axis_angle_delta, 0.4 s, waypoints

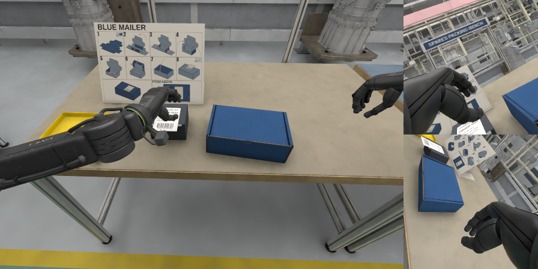R 503 -393 185, 1 1 -100, 82 57 1, 9, tips 13 29 104, 17 50 105, 4 50 105, -11 51 102, -23 52 92. L 535 69 171, 56 -42 -72, -76 9 -64, 31, tips 13 -18 104, 17 -61 105, 3 -61 105, -11 -61 102, -23 -63 92. Base. Head 0 45. Camera 134 0 472, 71 0 -71, 0 -100 0

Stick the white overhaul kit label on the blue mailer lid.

right position: 0.0 -0.1 -0.1; rotation: 0.91 0.29 -0.31 0.1; gripper: 0.9; thumb: 0.0 0.0 0.0; index: 0.0 0.0 0.0; middle: 0.0 0.0 0.1; ring: 0.0 0.0 0.0; little: 0.0 0.0 0.0
left position: 0.0 -0.1 0.0; rotation: 0.90 0.42 0.14 0.1; thumb: 0.0 0.0 0.0; ring: 0.0 0.0 0.0; little: 0.0 0.0 0.0
base: -1.0 0.0 5.4
